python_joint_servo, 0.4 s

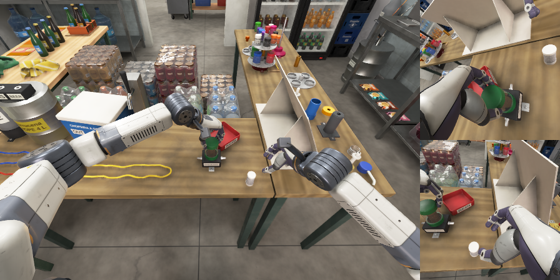R joints 28 40 -42 119 28 -68 75, 530 -108 143, 9 49 -87, 98 -19 -1, 46, tips 15 16 124, 24 77 125, 6 77 125, -10 40 66, -21 39 60. L joints 57 34 -65 89 60 -58 5, 610 89 115, -1 0 -100, -72 69 1, 44, tips 17 -16 124, 24 -75 125, 5 -74 125, -10 -42 57, -22 -41 52. Torso joints 771. Base. Head 10 48. Camera 129 13 661, 67 11 -74, 17 -99 0
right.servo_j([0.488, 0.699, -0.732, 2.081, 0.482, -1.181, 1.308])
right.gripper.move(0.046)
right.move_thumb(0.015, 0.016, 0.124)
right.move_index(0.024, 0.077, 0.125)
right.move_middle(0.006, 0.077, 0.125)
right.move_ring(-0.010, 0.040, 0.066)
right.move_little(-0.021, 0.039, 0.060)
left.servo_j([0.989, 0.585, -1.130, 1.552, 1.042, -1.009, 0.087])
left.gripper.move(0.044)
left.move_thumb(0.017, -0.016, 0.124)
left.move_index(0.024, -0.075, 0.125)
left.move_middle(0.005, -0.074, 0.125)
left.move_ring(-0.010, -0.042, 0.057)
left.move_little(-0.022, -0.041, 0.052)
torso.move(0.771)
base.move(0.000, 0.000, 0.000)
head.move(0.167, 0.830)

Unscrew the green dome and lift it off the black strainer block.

right.gripper.move(0.045)
right.move_ring(-0.010, 0.041, 0.066)
left.servo_j([0.914, 0.450, -1.099, 1.662, 0.434, -1.432, 1.056])
left.gripper.move(0.028)
left.move_thumb(0.021, -0.062, 0.107)
left.move_index(0.021, -0.051, 0.118)
left.move_middle(0.005, -0.050, 0.115)
left.move_ring(-0.010, -0.044, 0.056)
left.move_little(-0.022, -0.042, 0.051)
